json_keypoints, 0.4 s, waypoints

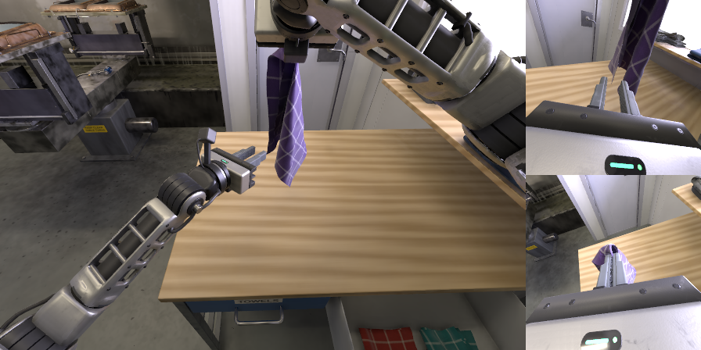R 562 -56 1256, 85 -8 -53, -9 -100 0, 2. L 542 15 1038, 79 -59 -18, -60 -80 0, 23. Base. Head 0 43. Camera 123 -1 1360, 73 0 -68, 0 -100 0
{"right": {"points": [460.9, -46.1, 1319.4, 563.4, -44.6, 1256.0, 561.3, -66.6, 1256.0]}, "left": {"points": [447.7, 85.2, 1059.3, 529.7, -2.3, 1038.2, 555.2, 32.0, 1038.1]}, "base": [0.0, 0.0, 0.000], "head": [-0.002, 0.750]}

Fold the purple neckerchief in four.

{"right": {"points": [460.6, -45.9, 1319.8, 563.0, -45.3, 1256.5, 561.2, -65.2, 1256.5]}, "left": {"points": [451.6, 80.9, 1058.4, 534.6, -6.1, 1038.4, 559.8, 28.4, 1038.5]}}
